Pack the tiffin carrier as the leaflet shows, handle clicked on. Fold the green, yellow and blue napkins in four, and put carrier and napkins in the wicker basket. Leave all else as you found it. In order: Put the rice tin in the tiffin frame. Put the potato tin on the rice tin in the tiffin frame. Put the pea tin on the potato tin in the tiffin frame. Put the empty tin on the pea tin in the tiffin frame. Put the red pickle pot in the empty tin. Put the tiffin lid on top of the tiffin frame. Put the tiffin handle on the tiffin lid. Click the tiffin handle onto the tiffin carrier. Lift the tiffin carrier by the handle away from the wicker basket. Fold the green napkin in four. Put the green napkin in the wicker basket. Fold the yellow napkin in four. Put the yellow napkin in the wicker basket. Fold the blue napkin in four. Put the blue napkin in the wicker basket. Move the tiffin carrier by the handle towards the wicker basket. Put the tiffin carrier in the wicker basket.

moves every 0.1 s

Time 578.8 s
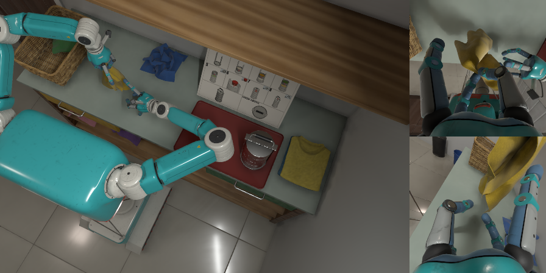C570 R419797409421538549560526576025t500480623i592500612m500519623r407500611e511750338 L402762425500600500592500539000t500510621i575500622m500497622r424500621e329707428

R494499505496503506500
R494499505496503506500
R493500504495503505500
R494499504496503505500
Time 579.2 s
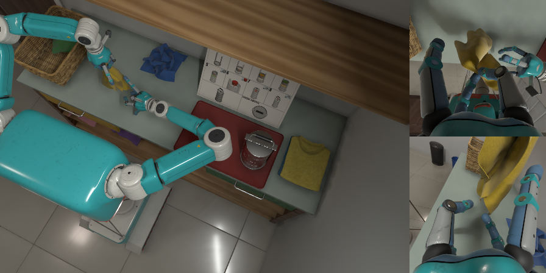C570 R417797412420534550560536571025t500480623i592500612m500519623r407500611e510753340 L402762425500600500592500539000t500510621i575500622m500497622r424500621e329707428

R495499504497503505500
R496499503497502504500
R497499502498501503500
R497499501499501502500
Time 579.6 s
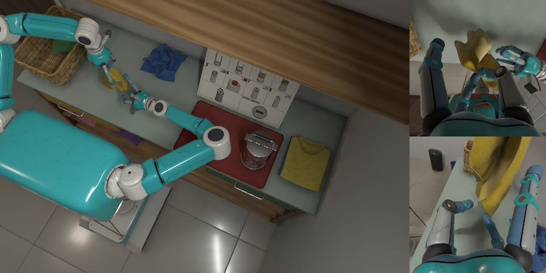C570 R415797414420531551560543568025t500480623i592500612m500519623r407500611e510756342 L402762425500600500592500539000t500510621i575500622m500497622r424500621e329707428

R498499500499501501500
hold
hold
R497498501
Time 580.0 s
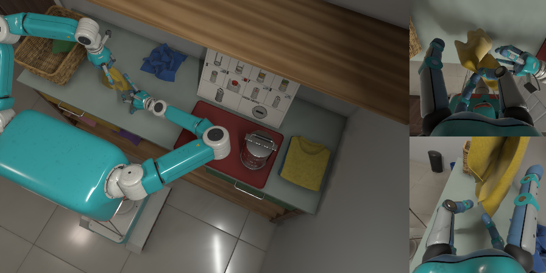C570 R415797414420531552560544567025t500480623i592500612m500519623r407500611e510757342 L402762425500600500592500539000t500510621i575500622m500497622r424500621e329707428

R495498502500500501500
R493499504
R492499505
R491498505
